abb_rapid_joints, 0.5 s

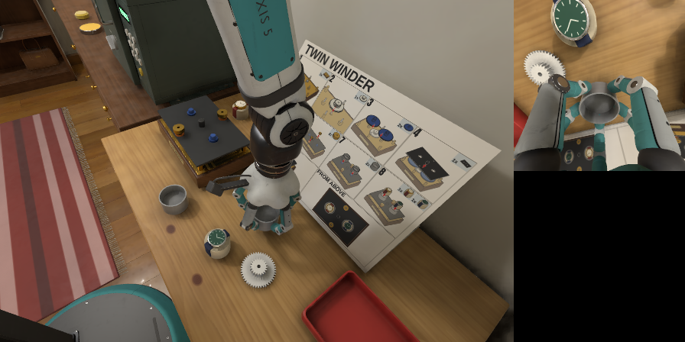R joints 1 58 101 1 21 -28, 561 -6 44, 0 1 -100, 90 44 0, 52, tips 0 -33 146, 32 -10 146, 20 28 146, -20 28 146, -33 -11 146. Torso joints 861. Camera 396 -240 505, 33 57 -76, 89 -45 5
MoveAbsJ [0.9,58.1,101.3,0.9,20.5,-27.8], vmax, fine, tool0;
g_MoveTo 51.8;
Set_thumb [0.0,-33.3,145.6];
Set_index [31.6,-9.8,146.0];
Set_middle [19.6,27.5,146.3];
Set_ring [-20.0,28.1,146.1];
Set_little [-32.7,-10.6,146.2];
Set_torso [861.2];

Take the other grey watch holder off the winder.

MoveAbsJ [0.8,60.0,100.2,0.6,19.6,-27.4], vmax, fine, tool0;
g_MoveTo 36.9;
Set_thumb [0.0,-12.2,135.2];
Set_index [0.7,0.8,129.1];
Set_middle [-1.0,1.2,129.3];
Set_ring [-0.9,1.0,129.2];
Set_little [-1.6,1.2,129.2];
